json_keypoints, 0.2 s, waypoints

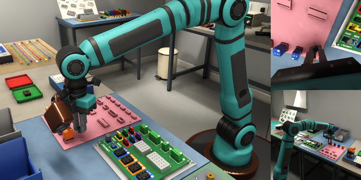R 776 55 38, 0 0 -100, -71 70 0, 16. Camera 838 751 512, -30 -84 -45, -94 34 0
{"arm": {"points": [776.1, 55.3, 158.2, 789.2, 42.1, 38.3, 763.3, 67.7, 38.2]}}

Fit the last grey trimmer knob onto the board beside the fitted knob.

{"arm": {"points": [767.5, 64.6, 190.1, 775.7, 57.8, 70.2, 759.7, 70.7, 70.1]}}
